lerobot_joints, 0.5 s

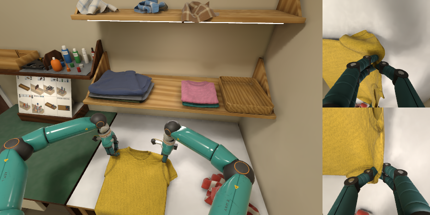R joints 108 56 -73 88 -84 81 -124, 572 -110 868, 3 16 -99, 100 -1 3, 0, tips 0 -4 146, 12 6 148, -12 5 147. L joints 110 62 -77 90 -80 79 52, 573 152 876, 4 -16 -99, 100 0 4, 0, tips 0 4 146, 12 -3 148, -12 -4 147. Torso joints 385. Base. Camera 47 -175 1601, 79 11 -60, 14 -99 -1
{"right_j1.pos": 108.3, "right_j2.pos": 56.0, "right_j3.pos": -73.1, "right_j4.pos": 88.2, "right_j5.pos": -83.5, "right_j6.pos": 80.8, "right_j7.pos": -123.7, "right_grip.pos": 0, "right_thumb_x.pos": 0.0, "right_thumb_y.pos": -4.2, "right_thumb_z.pos": 146.0, "right_index_x.pos": 11.5, "right_index_y.pos": 5.6, "right_index_z.pos": 148.3, "right_middle_x.pos": -11.5, "right_middle_y.pos": 4.5, "right_middle_z.pos": 146.6, "left_j1.pos": 110.0, "left_j2.pos": 62.2, "left_j3.pos": -76.6, "left_j4.pos": 89.9, "left_j5.pos": -80.1, "left_j6.pos": 78.9, "left_j7.pos": 51.7, "left_grip.pos": 0, "left_thumb_x.pos": 0.0, "left_thumb_y.pos": 3.9, "left_thumb_z.pos": 145.8, "left_index_x.pos": 11.5, "left_index_y.pos": -2.7, "left_index_z.pos": 147.8, "left_middle_x.pos": -11.5, "left_middle_y.pos": -4.4, "left_middle_z.pos": 146.9, "t1.pos": 385.2, "forward.pos": 0.0, "left.pos": 0.0, "turn_left.pos": 0.0}

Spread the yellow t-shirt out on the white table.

{"right_j1.pos": 107.7, "right_j2.pos": 49.9, "right_j3.pos": -75.4, "right_j4.pos": 77.1, "right_j5.pos": -90.7, "right_j6.pos": 76.6, "right_j7.pos": -129.2, "right_grip.pos": 0, "right_thumb_x.pos": 0.0, "right_thumb_y.pos": 24.7, "right_thumb_z.pos": 127.0, "right_index_x.pos": 11.5, "right_index_y.pos": -19.9, "right_index_z.pos": 134.1, "right_middle_x.pos": -11.5, "right_middle_y.pos": -17.1, "right_middle_z.pos": 134.6, "left_j1.pos": 110.1, "left_j2.pos": 55.9, "left_j3.pos": -80.3, "left_j4.pos": 79.4, "left_j5.pos": -86.4, "left_j6.pos": 73.7, "left_j7.pos": 47.7, "left_grip.pos": 0, "left_thumb_x.pos": 0.0, "left_thumb_y.pos": -24.8, "left_thumb_z.pos": 126.8, "left_index_x.pos": 11.5, "left_index_y.pos": 22.0, "left_index_z.pos": 133.4, "left_middle_x.pos": -11.5, "left_middle_y.pos": 16.8, "left_middle_z.pos": 135.0, "t1.pos": 384.8, "forward.pos": 0.0, "left.pos": 0.0, "turn_left.pos": 0.0}
